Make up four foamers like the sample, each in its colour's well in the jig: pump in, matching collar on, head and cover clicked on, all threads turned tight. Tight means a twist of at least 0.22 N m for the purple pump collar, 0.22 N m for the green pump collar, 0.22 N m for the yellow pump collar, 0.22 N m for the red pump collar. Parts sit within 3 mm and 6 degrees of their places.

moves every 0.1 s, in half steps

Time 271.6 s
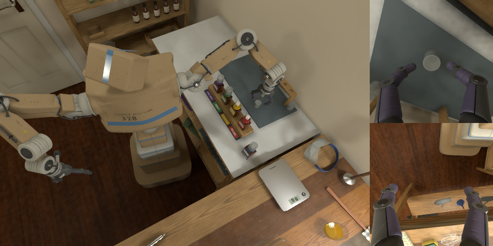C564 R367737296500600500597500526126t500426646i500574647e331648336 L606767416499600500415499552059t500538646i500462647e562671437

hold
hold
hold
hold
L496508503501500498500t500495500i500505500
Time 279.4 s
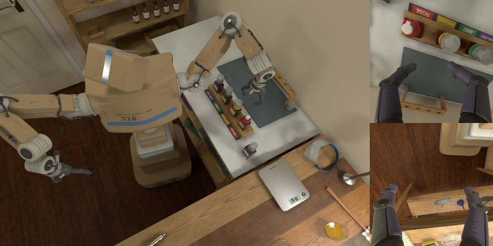C564 R367738296500600500597500526126t500426646i500574647e331648336 L582734398501600502431500572058t500538646i500463647e546653438

L555508533516592504500
L553508532517594507500
L554510531516596508500
L554512531515596510500
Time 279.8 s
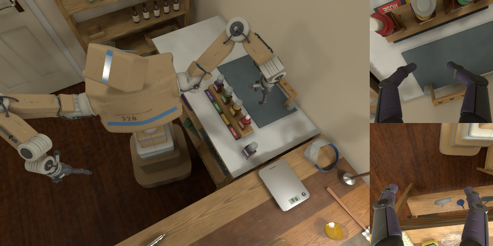C564 R367738296500600500597500526126t500426646i500574647e331648336 L594736405501599512491488599058t500538646i500463647e551650428

L551512531516594513500e528504451
L551512531517594516500
L551512531516592517500
L552512530515592519500
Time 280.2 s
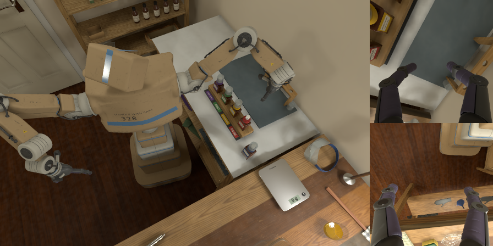C564 R367737296500600500597500526126t500426646i500574647e331648336 L606739411501597523555481581058t500538646i500463647e556651417

L550512529515592524500
L552512530514590525500
L553512532516588526500
L555512533514584525500
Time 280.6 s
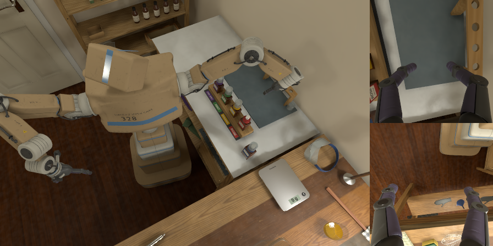C564 R367738296500600500597500526126t500426646i500574647e331648336 L617742418501595532595489529058t500538646i500463647e562656404

L551512531510560519500
L546510529505534512500
L528506519
L510500507500504500500
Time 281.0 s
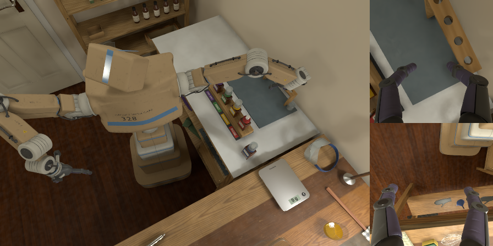C564 R367737296500600500597500526126t500426646i500574647e331648336 L627745423501593537600499500058t500538646i500463647e567664398

L499496502
hold
hold
L497498501
